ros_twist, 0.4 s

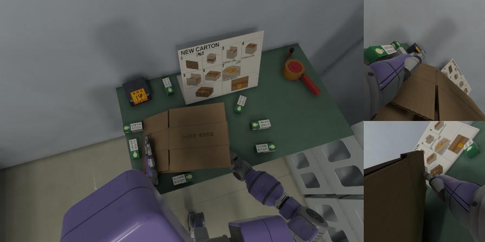R 450 -165 95, 38 92 -2, 92 -38 -5, 30, tips 56 104 75, 27 144 96, 4 154 102, -18 145 97. L 432 17 95, 55 -83 -2, -83 -55 5, 30, tips 55 -104 75, 27 -143 96, 4 -153 102, -18 -144 97. Base. Camera 222 -23 987, 35 -6 -94, -17 -99 0

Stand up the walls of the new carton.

right_twist: {linear: {x: -0.037, y: -0.025, z: -0.023}, angular: {x: 0.00, y: -0.01, z: -0.08}}
right_gripper: {position: 0.030}
right_thumb: {thumb_x: 0.000, thumb_y: 0.000, thumb_z: -0.001}
right_index: {index_x: 0.000, index_y: 0.000, index_z: 0.000}
right_middle: {middle_x: 0.000, middle_y: 0.000, middle_z: 0.000}
right_ring: {ring_x: 0.000, ring_y: 0.000, ring_z: 0.000}
left_twist: {linear: {x: 0.000, y: 0.000, z: 0.000}, angular: {x: 0.00, y: 0.00, z: 0.00}}
left_gripper: {position: 0.030}
left_thumb: {thumb_x: 0.000, thumb_y: 0.000, thumb_z: 0.000}
left_index: {index_x: 0.000, index_y: 0.000, index_z: 0.000}
left_middle: {middle_x: 0.000, middle_y: 0.000, middle_z: 0.000}
left_ring: {ring_x: 0.000, ring_y: 0.000, ring_z: 0.000}
cmd_vel: {linear: {x: 0.000, y: 0.000}, angular: {z: 0.000}}
